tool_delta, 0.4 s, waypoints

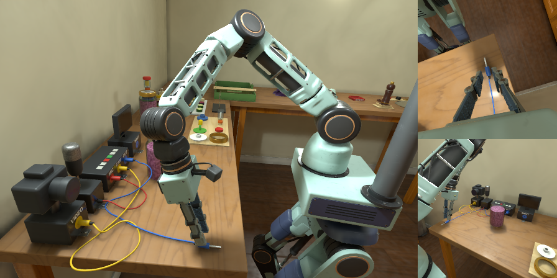R 5 437 417, 30 95 -4, -13 0 -99, 28. Base. Camera 489, 2 42 91, 100 -6 0

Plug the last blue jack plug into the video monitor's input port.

R490500527500500501500 B500500500
